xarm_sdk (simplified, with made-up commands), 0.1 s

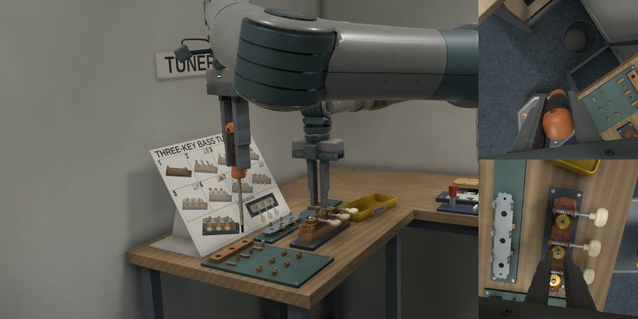R 516 -109 98, 0 0 -100, -99 14 0, 18. L 502 350 300, -1 0 -100, 80 -59 0, 33. Base. Camera 66 1153 475, 47 -86 -19, -88 -46 -6
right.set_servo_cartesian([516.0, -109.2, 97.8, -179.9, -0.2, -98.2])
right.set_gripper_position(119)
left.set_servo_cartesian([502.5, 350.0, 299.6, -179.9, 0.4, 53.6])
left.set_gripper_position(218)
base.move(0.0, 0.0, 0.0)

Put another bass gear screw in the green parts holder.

right.set_servo_cartesian([515.9, -110.2, 82.0, -180.4, -0.3, -98.2])
left.set_servo_cartesian([502.3, 349.8, 300.1, -179.9, 0.4, 53.6])
left.set_gripper_position(152)
base.move(0.1, -0.2, 0.0)
